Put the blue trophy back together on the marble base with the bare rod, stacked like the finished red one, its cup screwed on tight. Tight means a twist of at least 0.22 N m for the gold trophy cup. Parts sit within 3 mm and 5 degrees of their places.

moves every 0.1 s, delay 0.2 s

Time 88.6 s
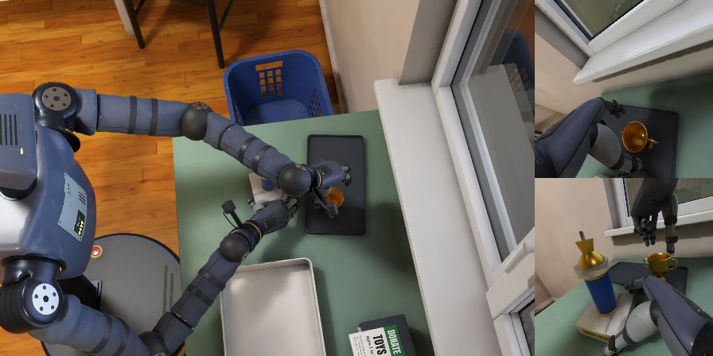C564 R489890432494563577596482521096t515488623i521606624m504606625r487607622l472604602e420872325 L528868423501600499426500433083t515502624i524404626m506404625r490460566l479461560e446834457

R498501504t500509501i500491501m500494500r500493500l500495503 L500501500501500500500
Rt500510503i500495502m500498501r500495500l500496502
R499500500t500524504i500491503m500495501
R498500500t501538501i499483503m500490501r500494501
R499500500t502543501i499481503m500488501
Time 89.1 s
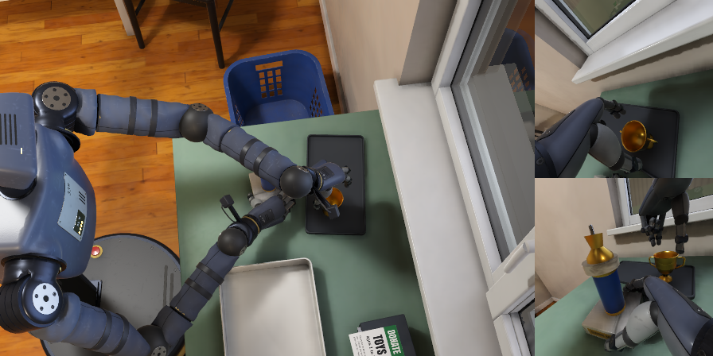C564 R488891436495563577596482521093t515494625i521600626m504604626r487602622l472599605e419873329 L528869424500600500426500433083t515502624i524404626m506404625r490460566l479461560e446834456

Rt502541499m501481500r501489502l500501499
Rm502479500r502487502
Ri497492501
Rr502487502l499503499
hold
hold
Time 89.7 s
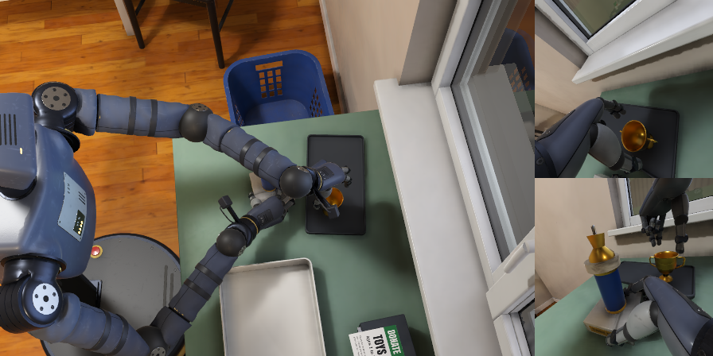C564 R487891436495563578596481521081t515501626i523589628m503605625r486604621l473595607e418873329 L528869424500600500426501433083t515502624i524404626m506404625r490460566l479461560e446834456

L500505500t500496500i500501500m500502500
L500510500t500487501i500505501m500506500r500500498l500500498
L500516501t500495500i500504500m501504500r500500501l500501500
Rt501537499i496493500r503487502 L501520501t500495500m500503500r500500501
L501517500t500487500i500507500m500507500r500500499l500500499
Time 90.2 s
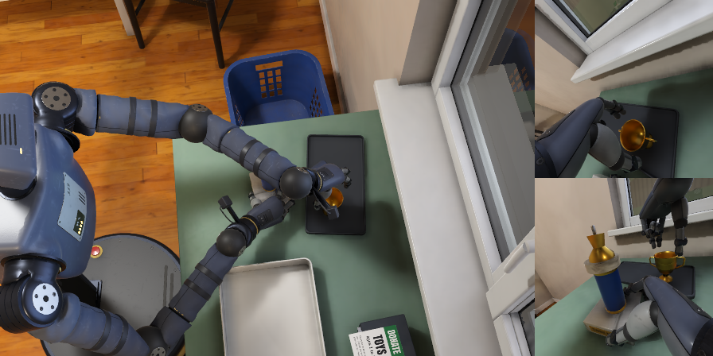C564 R487891436495563578596481521081t515501626i523589629m503605625r486604621l472598605e418873329 L528871424500600500426501433080t515500624i524405626m506405625r490460566l479461560e445835456

L500511500t500494500i500504500m500508500r500500501l500499500
Lt500490500i500511500m500512500r500500501
L500502500t500491499i500510499m500512500r500500501l500500501
Lt500496500i500510500m500505501
Lt500496499i500500499m500502499
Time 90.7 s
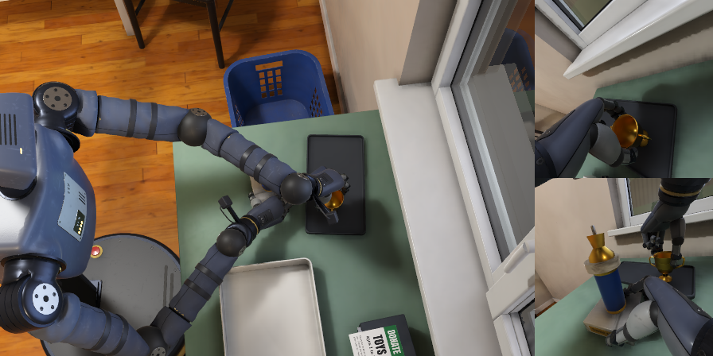C564 R487891436495563578596481521081t515501626i523589628m503605625r486603621l472599605e418873329 L528879424500600500426500433057t515487625i524413626m506415625r490460566l479461559e444838455

Lt501483498i499505500m500507498r500500497l501500498
Rt500537499i495494500r503486502 L500500500t502470493i499511498m500513496
L500496500t502469492i499514498m500515496r500500497l501500497
L500492500t502468492i499517498m500518496r500500497l501500497
L500485500r500500497e503491504
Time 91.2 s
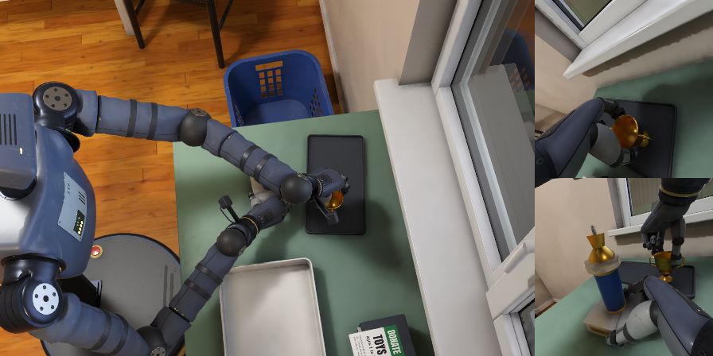C564 R487891436495563578596481521081t515500626i523589628m503605625r486603621l472599605e418873329 L528879424500600500426501433051t516485624i524418625m506419625r490460564l479461558e444838455

L500478500r500500497l500500498
L501470501r500500497l500500498
L500466500
Ri495495500m503480501r504485502 L500468500r500499497l500499498
L500475500
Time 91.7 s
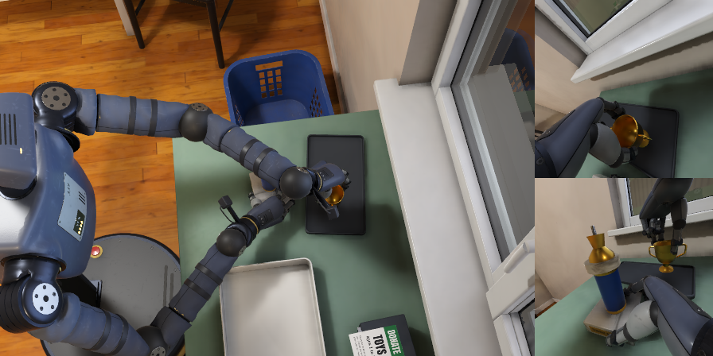C564 R487891436495563578596481521081t515500626i523589628m503605625r486603621l472599605e418873329 L528871424500600500426501433050t516485624i524419625m506420625r490460561l479461555e446833456

L500483500
L500490500r499499499l500499499
L501495500
hold
Lr500499499l500499499
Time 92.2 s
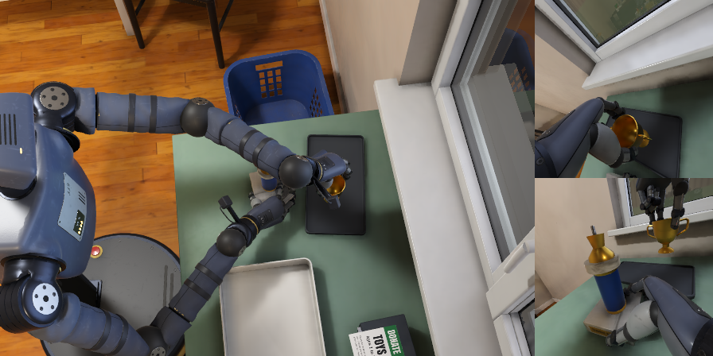C564 R487891436495563578596481521081t515500626i523589628m503605626r487603621l472599605e418873329 L528857424500600500426501433050t516485624i524419625m506420625r490459557l479459552e448828456

hold
L499500500
L498497501499501499500
L495494503499502497500
L491489505498504494500
Ri494495500m503479500r504484503 L488485505498507492500
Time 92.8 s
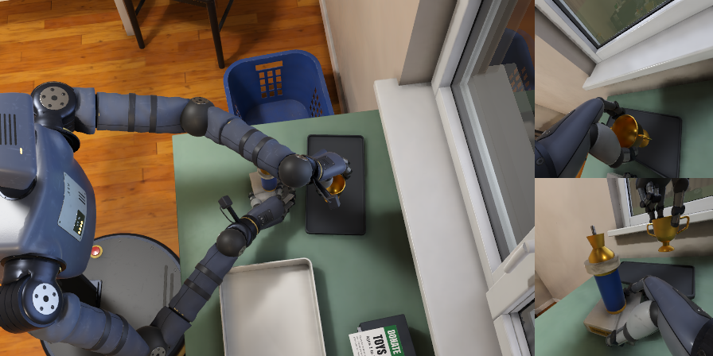C564 R487891436495563578596481521081t515500626i523589628m503605626r487603621l472599605e418873329 L528856424501600500426501433050t516485624i524419625m506420625r490458556l478458551e448828457

L485482507497509489500
L483481508496510487500e488509538
L481481509496510487500
L481482509496510487500
L480483509496511487500
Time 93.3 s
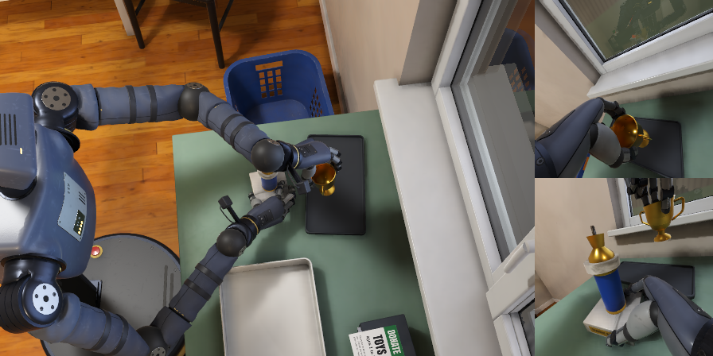C564 R487891436495563578596481521081t515500626i522589628m503605626r487603622l472599605e418873329 L521847427519598494418513444050t516485624i524419625m506420625r490458556l478458551e442833473

L479483510497511487500
L477481511498510489500
L476480511499510493500
L478480510503509502500
L481482509507508511500e503478510
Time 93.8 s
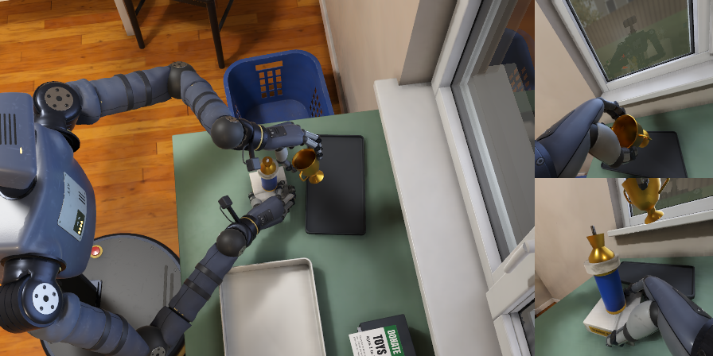C564 R487891436495563578596481521081t515500626i522589628m503605626r487603622l472599605e418873329 L510837431540590484414531460050t516485624i524419625m506420625r490458556l478458551e431837492

Re499501503 L483484507508507514500e507475505
L483488507509507514500
L482494509509508514500
L482499509508508514500
L483505508508506512500
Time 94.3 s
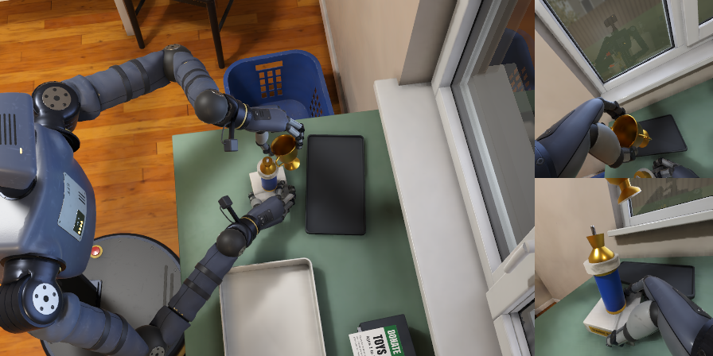C564 R487891436495563578596481521081t515500626i522589628m503605626r487603622l472599605e418873329 L498828436523597489405520477050t516485624i524419625m506420625r490458556l478458551e431828497

L487509506506505510500e499491505
L492509503504504507500e498489507
L495506502502502503500e498492505
Rt500536499m504479500r505484503 L497503501501501501500
L499502501501500501500
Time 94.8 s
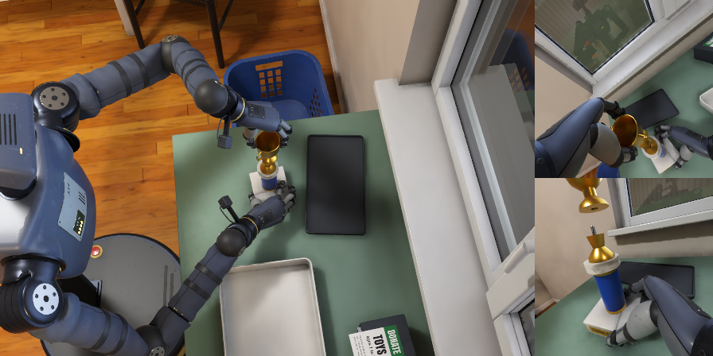C564 R487891436495563578596481521081t515500626i522589628m503605626r487603622l472599605e418874329 L489831440502600499401502489050t516485624i524419625m506420625r490458556l478458551e431822500

hold
hold
hold
L500503500
L500507501
L500510502
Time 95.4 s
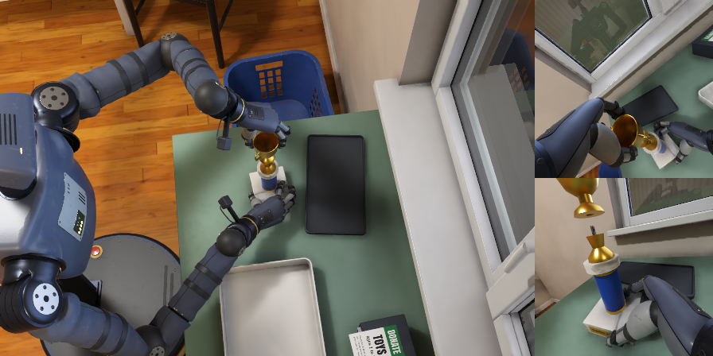C564 R487891435495563578596481521081t515500626i523588629m504605626r487603622l472599605e418874329 L488832440500600500401500490050t516485624i524419625m506420625r490458556l478458551e431822501

L500510501
L500509500
L500507500
L500504500
L500503500500502500500
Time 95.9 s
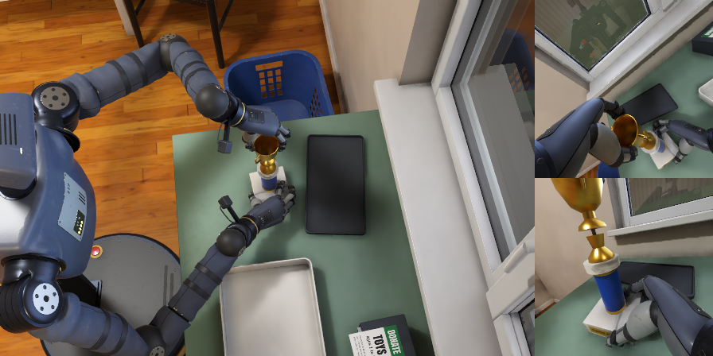C564 R487891435495563578596481521081t515500626i523588629m504605626r487603622l472599605e418874329 L488836440500600500401500490050t516485624i524419625m506420625r490458556l478458551e429824502

L501503500500511501500
Rt501536499m503478501r504485503 L501503500500523501500
L501503500500535501500
L501503500500543500500
L501503499500546500500
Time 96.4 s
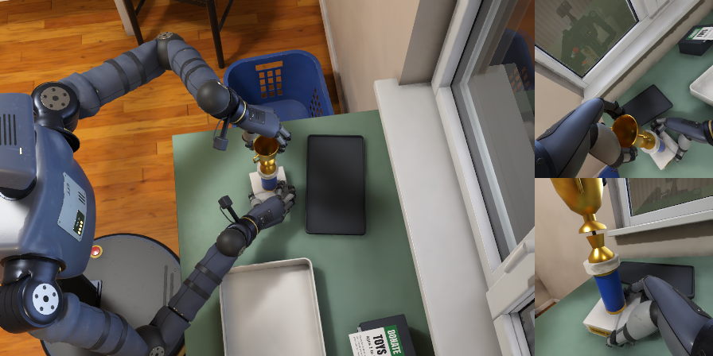C564 R487891435495563578596481521081t515500626i523588629m504605626r487604622l472599605e418874329 L488837441500600500400500507050t516485624i524420625m506420625r490458556l478458551e426825504

L501503499500546501500
L501503499499539501500
L501503499499529500500
L501503499499516500500
hold
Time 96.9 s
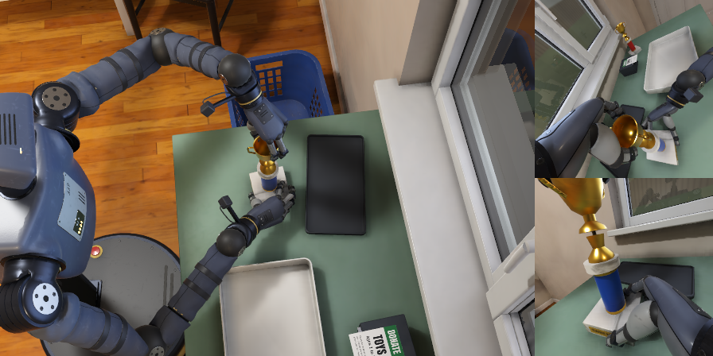C564 R487891435495563578596481521081t515500626i523588629m504604626r487604622l472599605e418874329 L488837441500600500436500577050t516485625i524420625m506420625r490458556l478458551e423826507

hold
L498500498499501500500t502475495i498511499m500513497r500499500
L495498497497501499500t500491499i499504500m500505499
L496495496493500496500t500501500i500499500m500499500r500501500
L498494496489500494500r500501500
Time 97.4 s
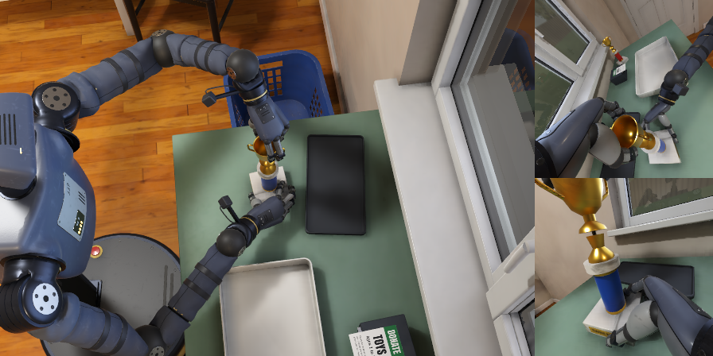C564 R487891435495563578596481521081t515500626i523588629m504604626r487604622l472599605e418874329 L488837440501600499447501585050t516485625i524420625m506420625r490458556l478458551e424826507

L501493497487501493500t502500500i501497500m500498500
Rt503537500r504486502 L504494499488500493500t502500500i500496500m500497500
L509495503490495494500t502505500i500492500m500492500r500501502l500501501
L516497506493490496500t501512500i500485500m500485500r500501506l501503503
L524498505497487498500t500518499i500482500m500482500l500501504
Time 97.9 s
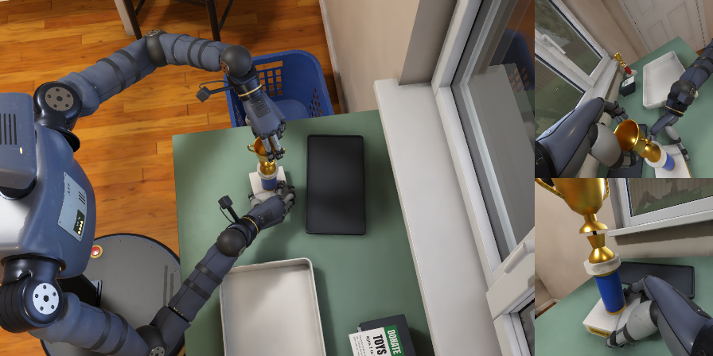C564 R487891435495563578596481521081t515499626i523588629m504604626r487603622l472599605e418874329 L489834439512598482449522583060t515493625i524417626m506418626r490459556l478458551e417831510

L530499500499487499500t499516498i500488500m500487500l500501503
L533500489500488499500t499506499r500500502l500499504
L531501478500488500500t499498501r500500502l501501504
Rt500537499i494496500m504479500 L520500469500487500500t499495502r500500502l501501504
L505500464500487499500r500500502e515499483
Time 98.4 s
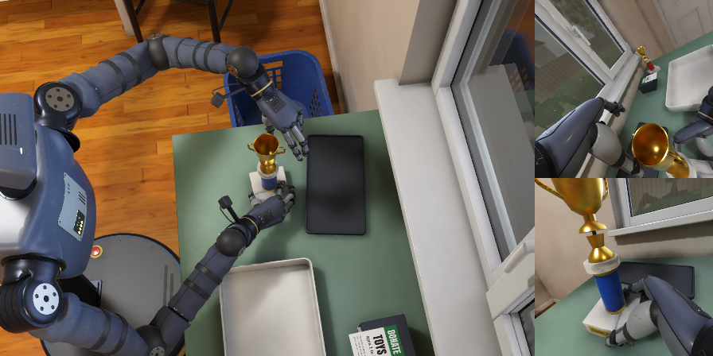C564 R487891436496563578596481521081t516500626i522588629m504604626r488603622l472599605e418874329 L503833439520596479433529568096t516513623i524398626m506399626r490460562l478460555e421832507

L487500468500487499500r500500502
L473500476500488500500t502496501
L465500491500490500500
L462500506500492500500
L467500521t503501500
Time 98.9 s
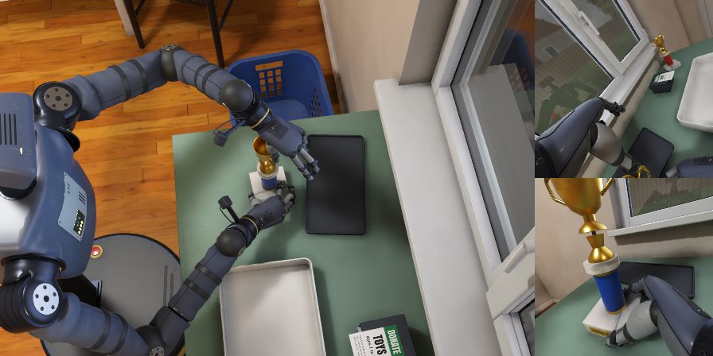C564 R487891435496563578596481521081t516500626i523588629m504604626r488603622l472599605e418874329 L504833425525596484420530552095t513508624i524398626m506398626r490460565l479461559e428832500

L476501532t502503500
L492501538
L507501538t501505499
L523500532t499504499
L534500521t498504499
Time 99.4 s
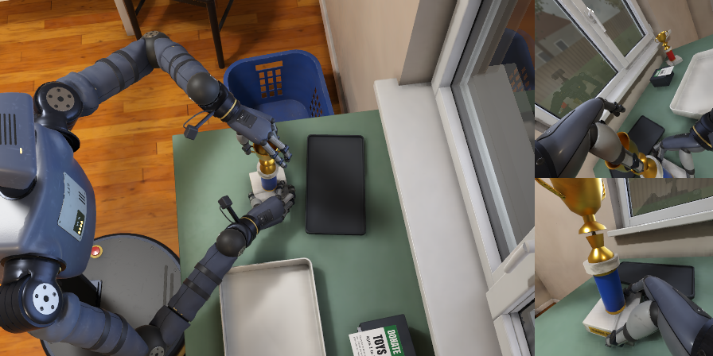C564 R487891436496563578596481521081t516500626i522588629m504604626r488603622l472599605e418874329 L488833435526595486416530545092t517505625i524398626m506398626r490460565l479461559e415832512

L539500504t496503499
L539500489
L530501474t496499500
L517500464t498497501
L500500460t500496501
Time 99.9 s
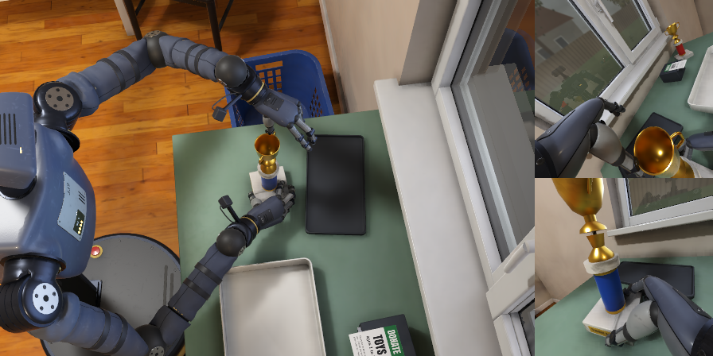C564 R487891436495563578596481521081t517500626i523588629m504604626r488603622l472599605e418874329 L503833444525596486415529545096t516511623i524398626m506398626r490460566l479461559e420831508

L484500462t502496501
L471500473t503495501e501502498
L463501487
L461500505t504498501
L465500519500500500500t505500500
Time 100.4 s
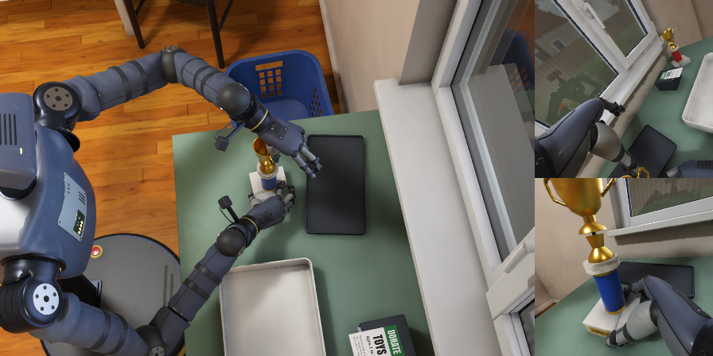C564 R487891435496562578596481521081t516500626i523588629m504604626r488603622l472599605e417874329 L503833424526596486416529545094t512507624i524398626m506398626r490460566l479461559e428832499

L477500530t506502499
L491500538t503505498
L508500538t501508497
L522500533t501508497
L534500520t499506498
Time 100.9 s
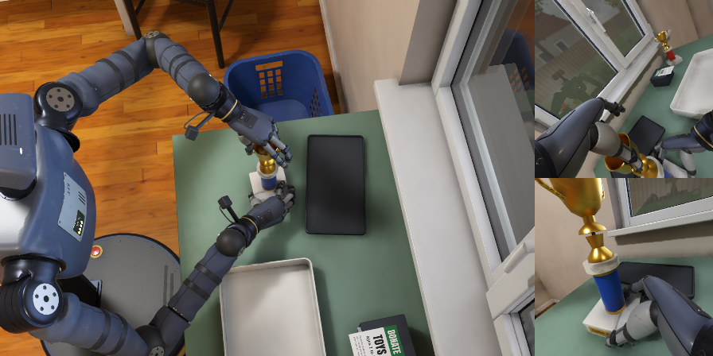C564 R487891436496563578596481521081t516500626i523588629m504604626r488603622l472599605e418874329 L488834435527595486416530545090t518504625i524398626m506398626r490460566l479461559e415832512

L540501506t497502499
L538501488t496500500
L530501474t495498500
L516500463
L501500459
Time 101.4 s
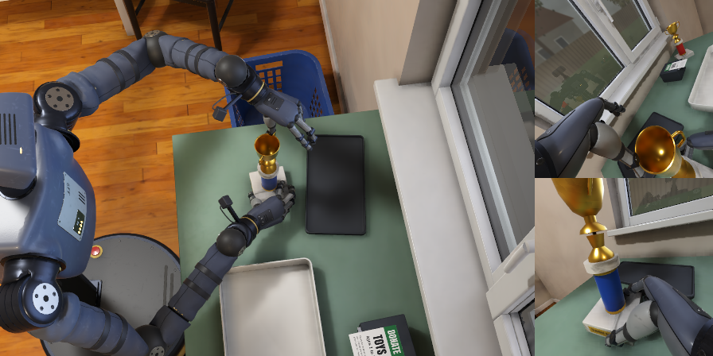C564 R487891435495563578596481521081t516500626i523588629m504604626r488603622l472599605e418874329 L505834443526596486416529545096t516514621i524398626m506398626r490460566l479461559e419831509

L484500463t501498501
L471500472t502499501
L463500488t503500501
L460500503t504501500
L466500520e476497527
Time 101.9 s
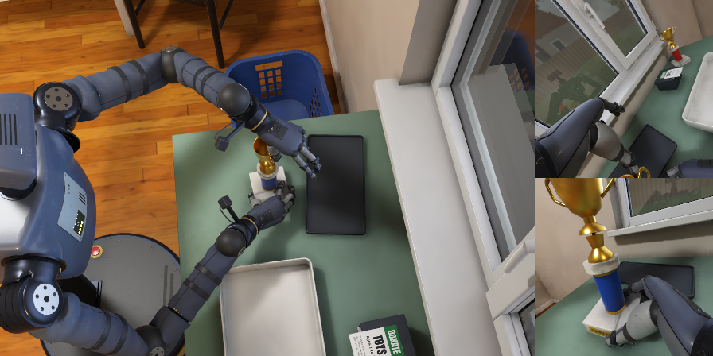C564 R487891435496563578596481521081t516500626i523588629m505604626r488603622l472599605e417874329 L505834425526596486416529545096t512511621i524398626m506398626r490460566l479461559e428833499

L476500531t505502499
L492500538
L507501539
L523501532
L535500521t497501500
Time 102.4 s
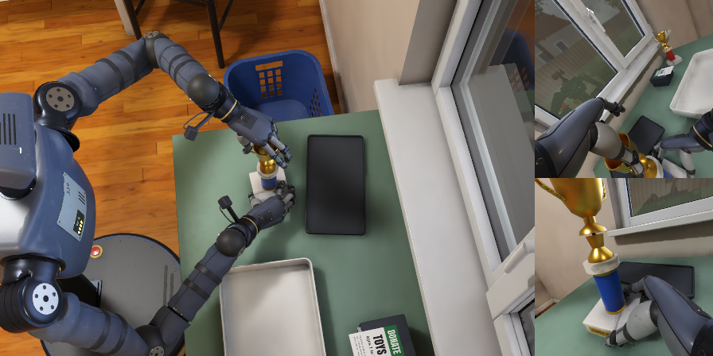C564 R487891435496563578596481521081t516500626i523588629m504604626r488603622l472599605e418874329 L488834435527595486416530545096t518510622i524398626m506398626r490460566l479461559e415832512

L540500504
L538501490t496499500
L528501480t497498500
Rt499536499i495496500 L516500476
L507500480
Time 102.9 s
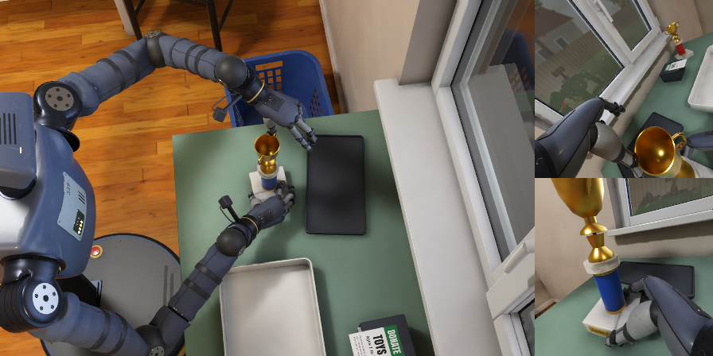C564 R487891435495563578596481521081t516500626i523589629m504604626r488603622l472599605e418873329 L505834443525596486416529545096t515513621i524398626m506398626r490460566l479461559e419831508

L502500486
L500500492
hold
Lt502499501
hold
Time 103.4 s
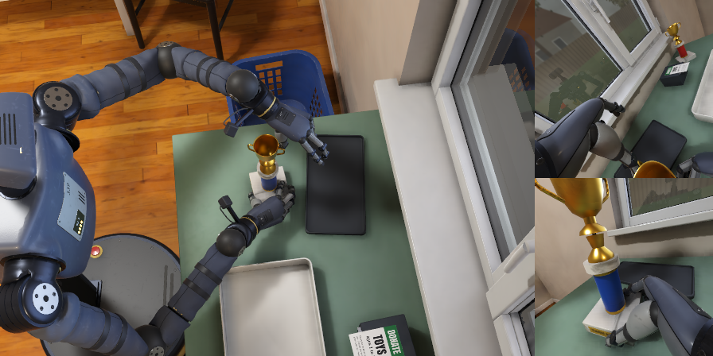C564 R487891435495563578596481521081t516500626i523588629m505604626r488603622l472599605e418874329 L510834434526596486416529545096t513513620i524398626m506398626r490460566l479461559e426832502

L500500499500499500500
L501500496500494500500t502499501
L500500492500490500500t503499501
L495500486500488500500
L488501483500487500500
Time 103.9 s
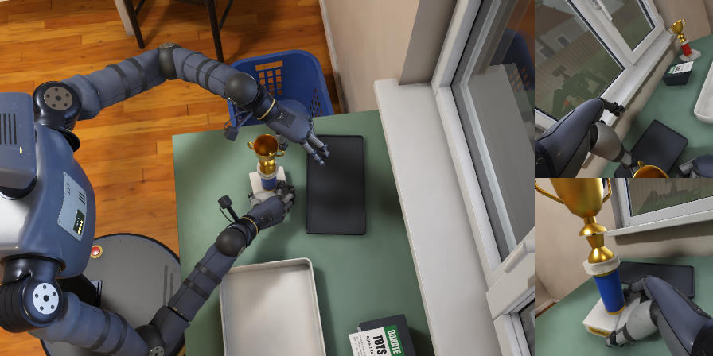C564 R487891435496563578596481521081t516500626i523588629m505604626r488603622l472599605e417874329 L510834433527596488413529540096t513512621i524398626m506398626r490460566l479461559e427832501

L478500485500487500500
L468500491500487500500t503500500
L464500504500487500500e495501507
L465500517500488500500
L474500531500490501500
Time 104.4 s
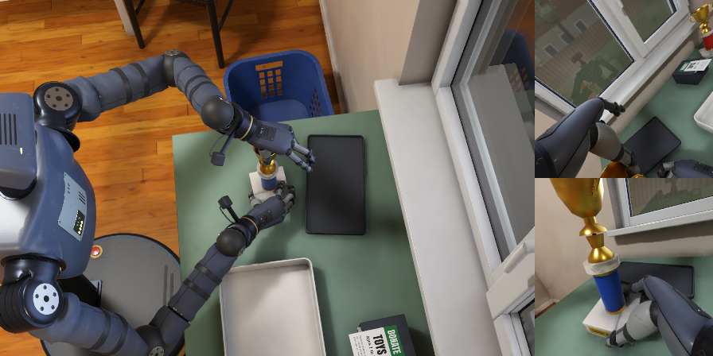C564 R487891435496563578596481521081t516500626i523588629m505604626r488603622l472599605e417874329 L499834427529595494406530519096t513510622i524398626m506398626r490460566l479461559e429834497

L486501539500492501500
L502501539
L515500535t498501500
L528500526t497500500
L535501514
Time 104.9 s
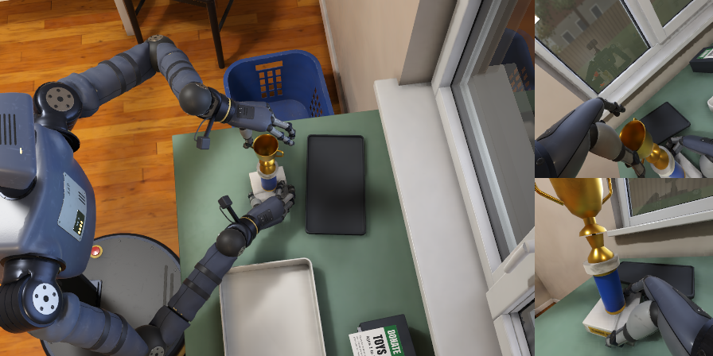C564 R487891435496563578596481521081t516500626i523588629m505604626r488603622l472599605e418874329 L490834442530595498405530505096t518511622i524398626m506398626r490460566l479461559e419833508

L537500498t496499500
L535500485t496498500
L526500472e525498474
L513500464
L497500462
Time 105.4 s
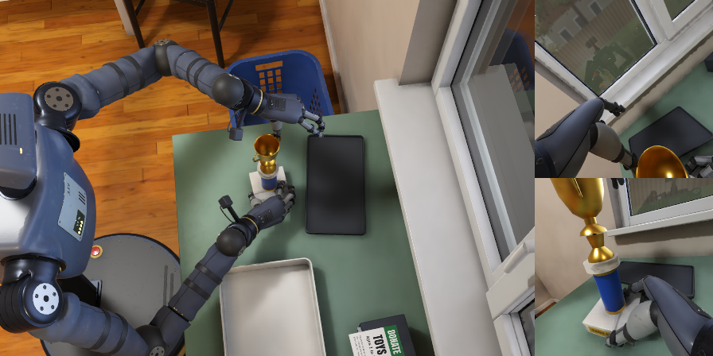C564 R487891435495563578596482521081t516500626i523588629m505604626r488603622l472599605e418874329 L509834446529596498404529505096t513513621i524398626m506398626r490460566l479461559e423832504

L484501465t503499501
L472500475
L464500488t504502500
L463500503t504502499
Rt501536499m502479500r503486502 L466500516t505502500
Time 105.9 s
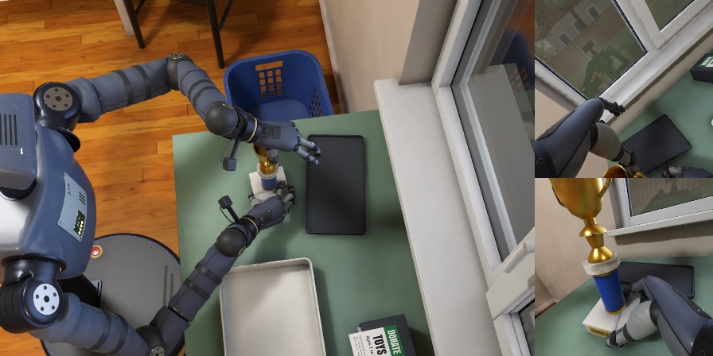C564 R487891435495563578596481521081t516500626i523588629m505604626r488603622l472599605e418874329 L505834429530595498405530506096t512509622i524398626m506398626r490460566l479461559e432833494

L476501528500499501500t503503499
L487500536e474494531
L500500534t499502499
L509500527
L511501517t497500500
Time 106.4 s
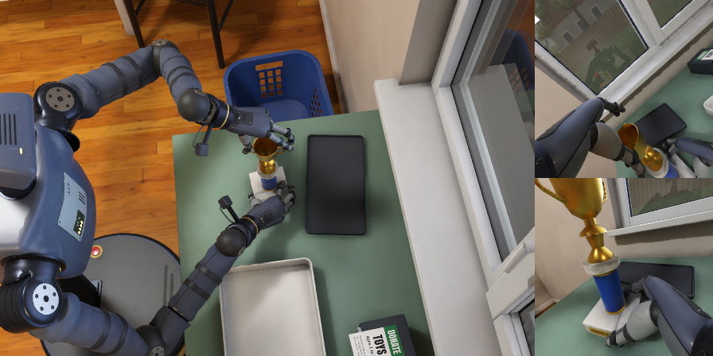C564 R487891435495563578596481521081t516500626i523588629m504604626r488603622l472599605e418874329 L489834441530595499405530505096t518511622i524398626m506398626r490460566l479461559e421834506

L510500510
L506500505t496499500
hold
hold
L501497500500499501500t497499500
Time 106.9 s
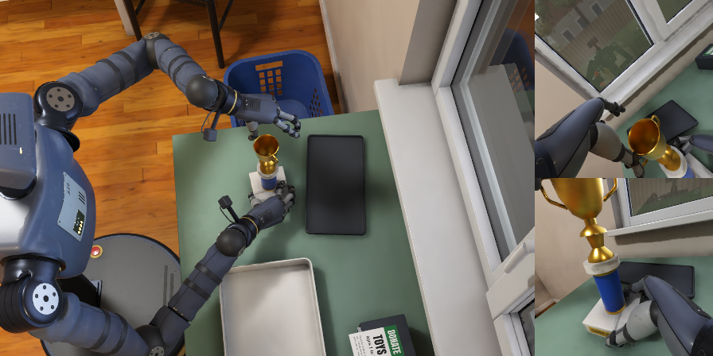C564 R487891435495563578596481521081t516500626i523588629m504604626r488603622l472599605e418873329 L493834448529596499405529505096t516512621i524398626m506398626r490460566l479461559e416833510

L501493500500498503500
L501488499500496507500
L500485497500494510500t500495502i500502500m500503500
L496490491500493512500t502493503i500508500m500504500
L492498486500492514500
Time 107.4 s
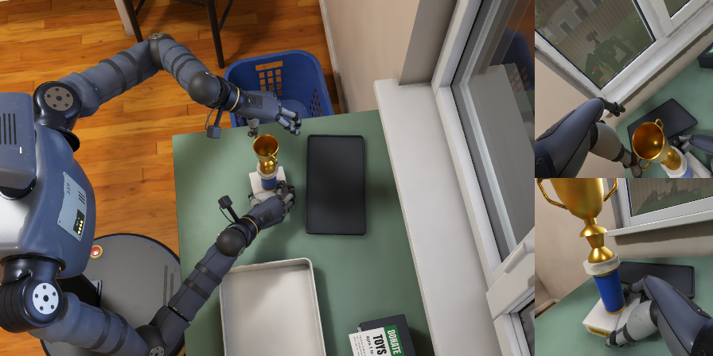C564 R487891435496563578596481521081t516500626i523588629m504604626r488603622l472599605e418873329 L493830448522598499402522500096t513511622i524398626m506398626r490460566l479461559e420830508

L491503485500492513500t501496500i500502499m500504500e518487485
L492508487500494510500t501495500i500503500m500504500e511485492
L494513492500497505500t500495500i500504500m500504500e503491499
L496516495500499502500t500492500i500509500m500508500e497496506
L498515498t500489500i500511500m500511500e496499506
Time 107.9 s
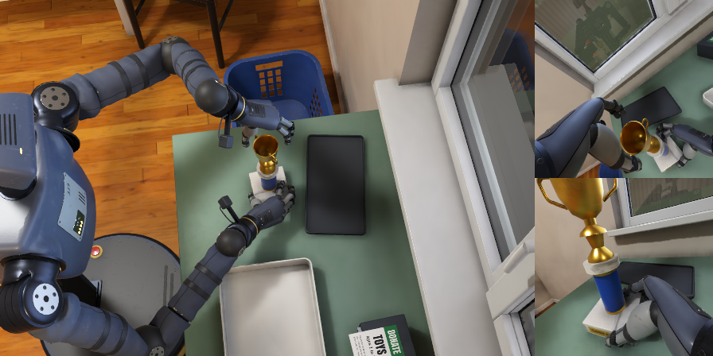C564 R487891435495563578596481521081t516500626i523588629m504604626r488603622l472599605e418874329 L489831441501600500401501487080t515501625i524406626m506405626r490460566l479461559e431824500

L500512500t500489500i500511500m500512500
L500507500t500489500i500511500m500512500
L500502500t500490500i500512500m500512500
Lt500495500i499500500m500505500
Lt501487499i499507499m500507498r500500499l500500499
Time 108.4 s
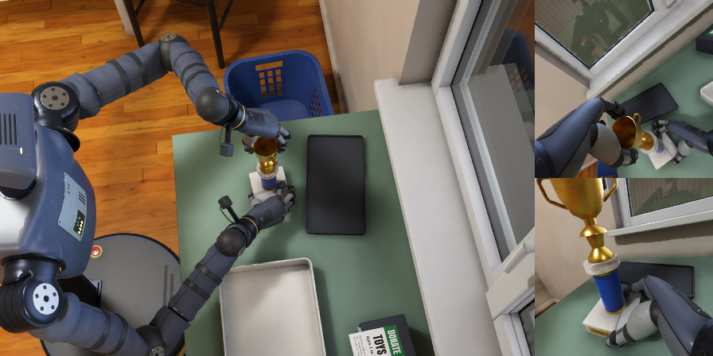C564 R487891435495563578596481521081t516500626i523588629m504604626r488603622l472599605e418874329 L488837440500600500401500486054t515488625i524420626m506418626r490460566l479461559e429824502

Lt502470494i498514497m500514495r500500497l500500497
L500501500500502500500t504458488i498522495m500521493l501500497
L500500500500510500500r500500497
L500500500500520500500t503457486i498524495m499523493r500500497l501499498
L500500500500529500500l500500498
L500500500500536500500r500500497l500500498
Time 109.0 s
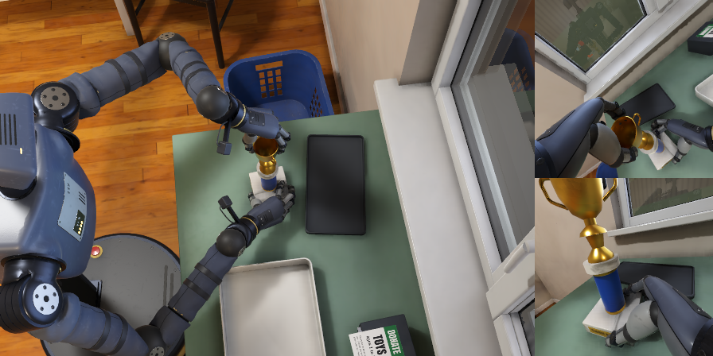C564 R487891435496563578596481521081t516500626i523588629m504604626r488603622l472599605e418874329 L488838440500600500400500497049t516485625i524422625m506421625r490460562l479461556e428824503

L500500500500539500500i497524494m500523493r500500497l500500498
L500500500500539500500
L501500500499539500500r500499498l500499498
L501500500499538499500
L500500500500532499500
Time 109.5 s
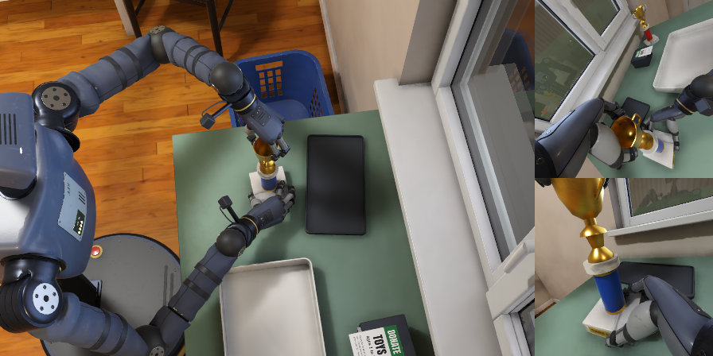C564 R487891435496563578596481521081t516500626i523588629m504604626r488603622l472599605e418874329 L488838440499600501422499562049t516486625i524423625m505421625r491460558l479460553e422824508

L500500499500525500500t500457485m501521493r499499499l500499499
L500500499500520500500
L500500499500516500500t496457486r499499499l500499499
L499499499500512500500
L499499499500510500500
